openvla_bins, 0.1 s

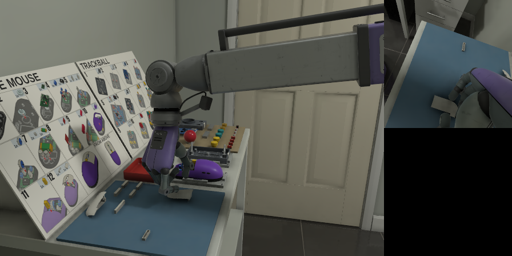R -22 122 758, 36 76 55, -47 65 -59, 9, tips 18 28 104, 18 68 105, 6 36 86, -8 31 78, -18 32 70. Base. Camera 371, 1 -96 -29

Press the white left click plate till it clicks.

128 128 128 128 128 128 25 128 128 128 128 128 128 128 128 128 128 128 128 128 128 128 128 128 128
